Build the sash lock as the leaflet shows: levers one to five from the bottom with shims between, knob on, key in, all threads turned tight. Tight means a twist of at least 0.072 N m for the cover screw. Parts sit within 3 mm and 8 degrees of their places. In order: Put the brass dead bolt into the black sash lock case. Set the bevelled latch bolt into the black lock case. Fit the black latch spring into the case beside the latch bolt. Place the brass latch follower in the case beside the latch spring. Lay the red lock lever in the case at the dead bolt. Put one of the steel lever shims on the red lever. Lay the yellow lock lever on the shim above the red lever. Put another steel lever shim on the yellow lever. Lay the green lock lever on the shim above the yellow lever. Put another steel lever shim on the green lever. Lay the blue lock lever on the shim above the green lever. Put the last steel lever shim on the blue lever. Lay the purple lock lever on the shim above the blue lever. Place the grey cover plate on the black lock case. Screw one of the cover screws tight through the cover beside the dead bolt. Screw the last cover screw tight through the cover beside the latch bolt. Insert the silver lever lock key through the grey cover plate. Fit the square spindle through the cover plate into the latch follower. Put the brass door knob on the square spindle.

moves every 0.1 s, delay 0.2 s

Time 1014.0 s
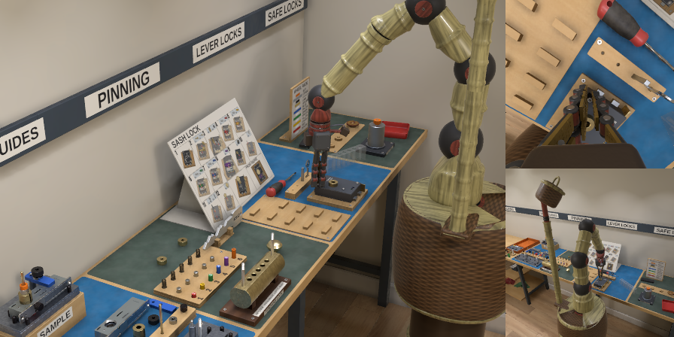C525 R552768793500600500517501599007e621621772

R503498504500563500500
R504498503499563500500
R504498503499562500500
R505498502499562500500
R505498502499563500500
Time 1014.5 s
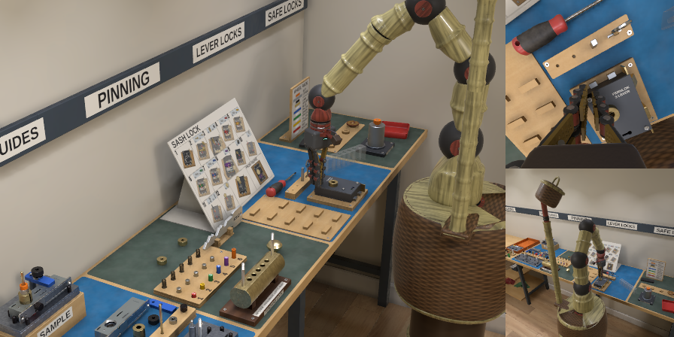C525 R553768794500600500595500530007e622621772

R505498501500563500500
R505498500500559500500
R504498500500538500500
hold
R502498501499503500500
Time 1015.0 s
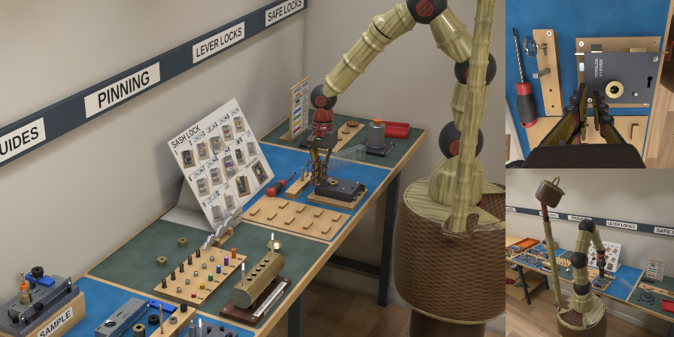C525 R555768794500600500578500438007e623621772

hold
hold
R502498501500500500510
hold
hold
hold
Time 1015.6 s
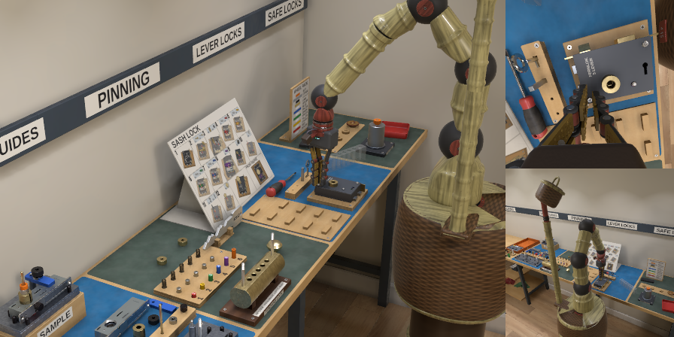C525 R555768794500600500576500435008e623621772

hold
hold
R500499500500495500500
R499498501500475501500
R498497502500453501500
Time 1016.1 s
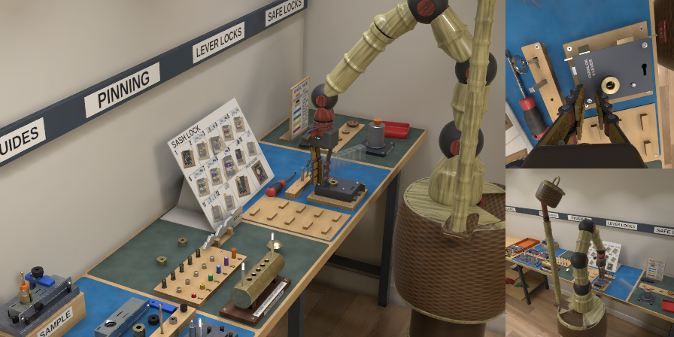C525 R555767794500600500577500436017e623621772

R498497502500440501500
R498498501500437500500
R499498499501437500500
R498498499501438501500
R499498498500438501500
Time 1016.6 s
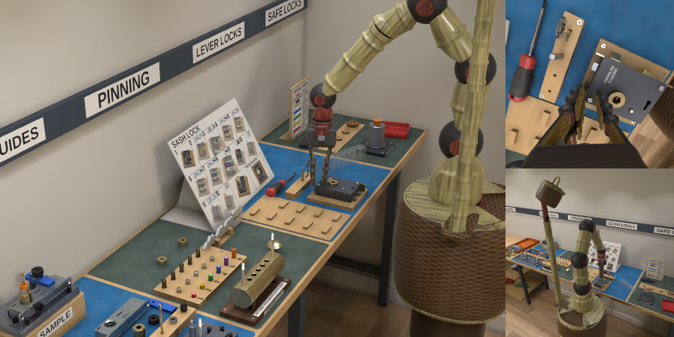C525 R553767795500600500596500529017e622621772

R499499498500438500500
R499499498500437500500
R500499497500437501500
R501498497500438501500
R502498497501438501500
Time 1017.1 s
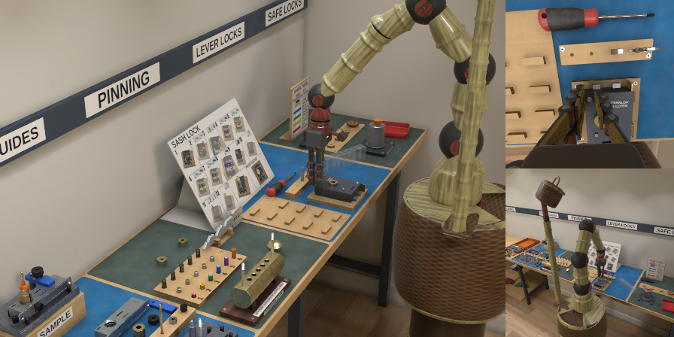C525 R552767794500600499529501596017e621621772

R502498497501438501500
R503499497501438500500
R504499498500438500500
R504499499500437500500
R505498500500437501500
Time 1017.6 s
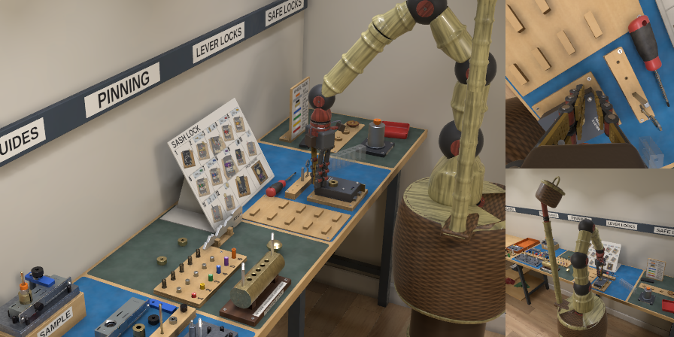C525 R553767792500600500428500569017e622621771

R505498500500437501500
R505498500500438501500
R504499501501442500500
R503499501501462500500
hold
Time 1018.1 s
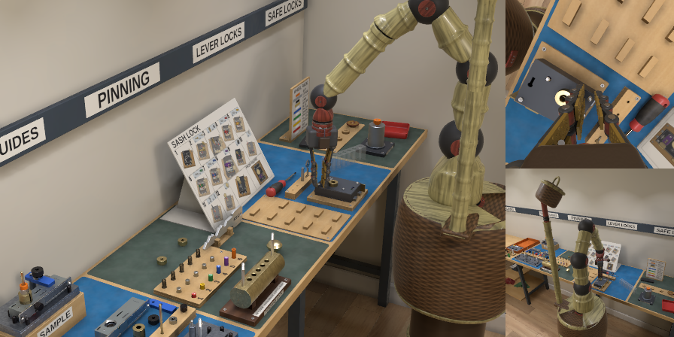C525 R554767792500600499406500467017e623621771

hold
hold
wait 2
R502498501
hold
hold
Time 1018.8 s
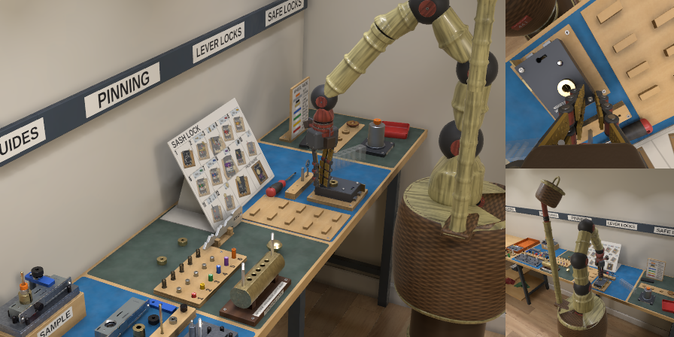C525 R555767792500600500415500447017e623621771

R501498500
hold
hold
R501500500500499500500
R501502500500498500483
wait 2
R501499500
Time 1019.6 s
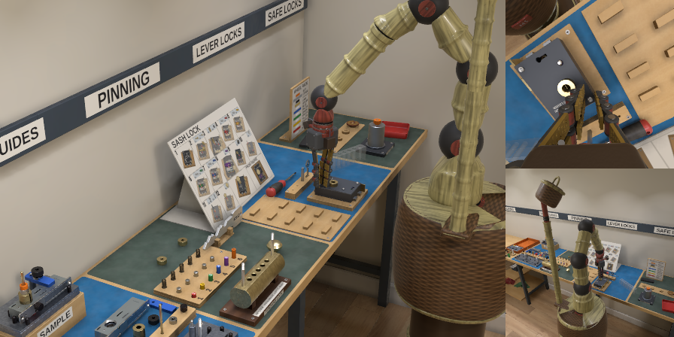C525 R555767792500600500416500445017e623621771

hold
hold
hold
hold
R501498500500504501500
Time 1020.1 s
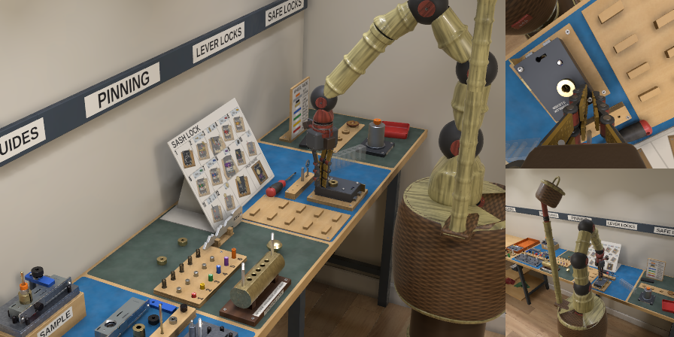C525 R555768792500600500416500445007e623621771

R500498500500525501500
R499498499499547500500
R498498500499559500500
R498498500499562500500
R498498501499563500500
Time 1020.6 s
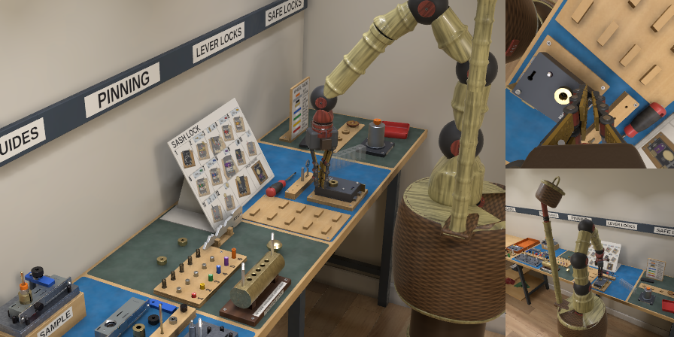C525 R554768791500600500400500496007e623621771

R498498502499563500500
R498498502499562500500
R499498503500562500500
R499498503500562500500
R500498504499563500500
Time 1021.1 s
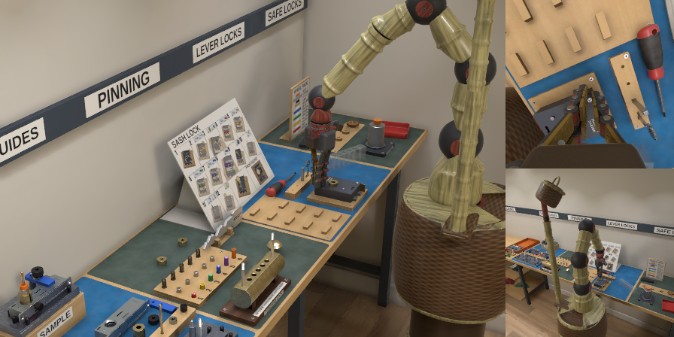C525 R552768792500600500461500592007e621621772

R501498504499563500500
R502498504499563500500
R502498504500562500500
R503498503500562499500
R504498503499562500500
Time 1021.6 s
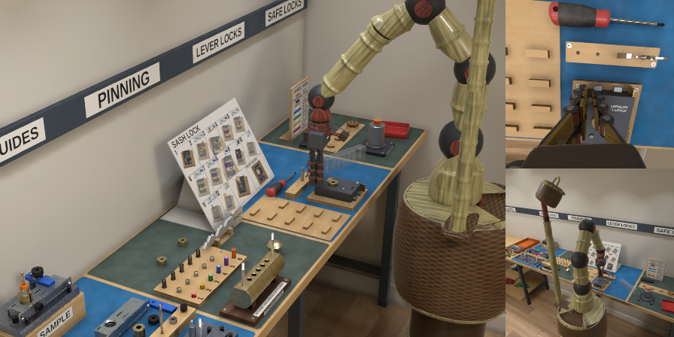C525 R553768794500600500556500583007e621622772

R504498502499563500500
R504498501499563500500
R504498501500562500500
R504498500499562500500
R504498500499559500500
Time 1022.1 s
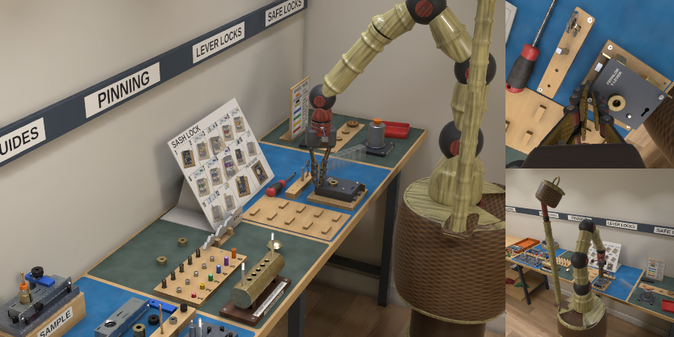C525 R554768794500600500599500488007e622621772

R503498500499539500500
hold
R501498501500503500500
hold
hold
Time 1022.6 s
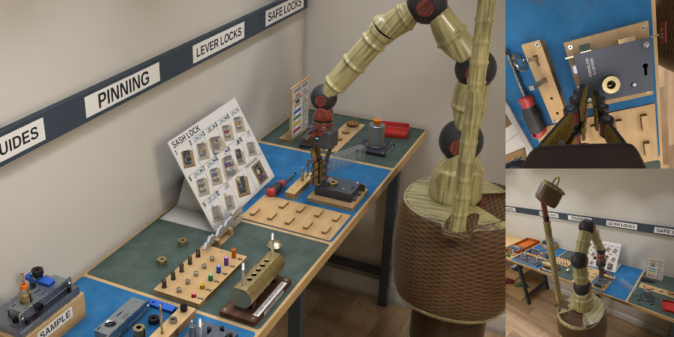C525 R555768794500600499577499436007e622621772

R501498501500499501510
hold
hold
hold
hold
R502499500
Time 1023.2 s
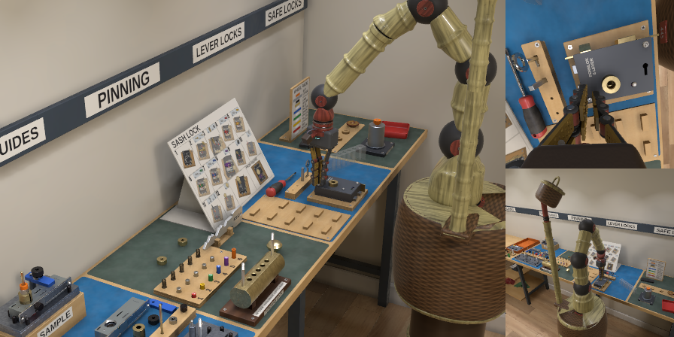C525 R555768794500600499577500436009e623621772

R502499500500496500500
R501498500500476500500
R499497501501453500500
R498497501501440500500
R498498501500438500500
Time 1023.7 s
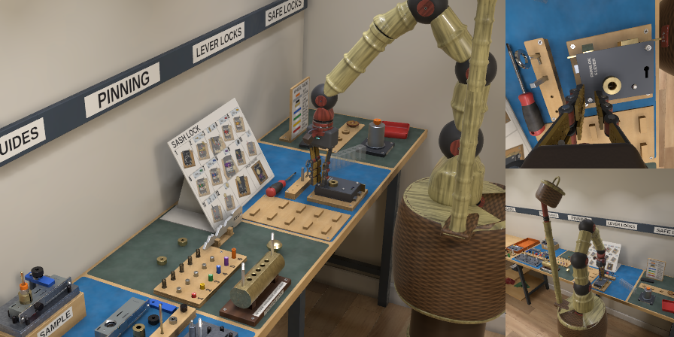C525 R554767794500600500593500464017e623621772

R498498500500438500500
R498498499500437501500
R499498498500437501500
R499499498500438501500
R499499498501438500500
